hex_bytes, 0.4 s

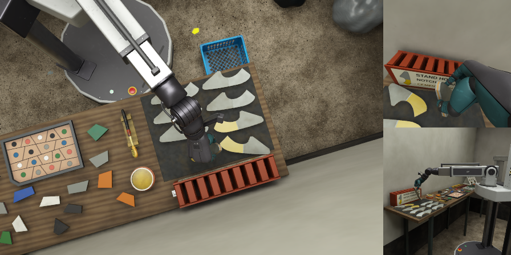R 68 1177 30, 38 92 4, -2 5 -100, 18, tips 14 17 122, 15 67 123, 7 32 72, -8 28 66, -17 31 57. Base. Camera 2144, 0 100 9, 100 0 0

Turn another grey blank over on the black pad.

7F67DB7C191EB4E704F918008008008008008008018007F38018017F0800800800800800800
